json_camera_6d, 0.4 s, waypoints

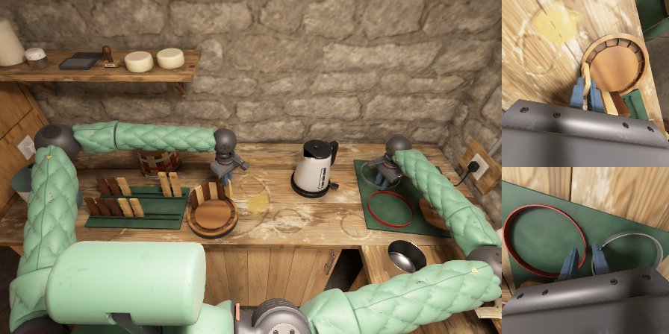R 558 75 1197, 0 71 70, -36 -65 67, 26. L -92 60 1102, 0 72 70, -71 49 -51, 8. Base. Camera 1873, 0 -71 -70
{"right": {"position": [0.558, 0.075, 1.197], "rotation": [-0.932, 0.256, -0.257, -0.363, -0.651, 0.667], "gripper": 0.026}, "left": {"position": [-0.092, 0.060, 1.102], "rotation": [0.707, 0.494, -0.507, -0.708, 0.491, -0.508], "gripper": 0.008}, "base": [0.000, 0.000, 0.000]}

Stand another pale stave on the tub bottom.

{"right": {"position": [0.557, 0.075, 1.196], "rotation": [-0.932, 0.256, -0.257, -0.363, -0.651, 0.667], "gripper": 0.026}, "left": {"position": [-0.095, 0.074, 1.114], "rotation": [0.706, 0.494, -0.508, -0.709, 0.492, -0.506], "gripper": 0.000}, "base": [0.000, 0.000, 0.000]}
